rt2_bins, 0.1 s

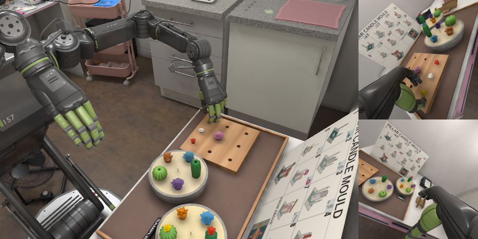R 427 -7 312, 0 0 -100, 100 0 0, 96, tips 15 -12 123, 21 106 124, 4 106 125, -13 107 122, -28 104 102. L 478 419 60, 0 -1 -100, -87 49 -1, 38, tips 15 -20 124, 24 -73 125, 7 -73 125, -10 -40 66, -21 -39 59. Camera 903 -239 738, -49 57 -66, 79 61 -6

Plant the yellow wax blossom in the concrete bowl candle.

0 128 128 128 128 128 128 0 128 128 128 128 128 128 128 128 128 128 128 128 128 128 128 128 128 124 128 128 128 172 128 128 128 128 128 128 128 128 128 128 128 128 128 128 128
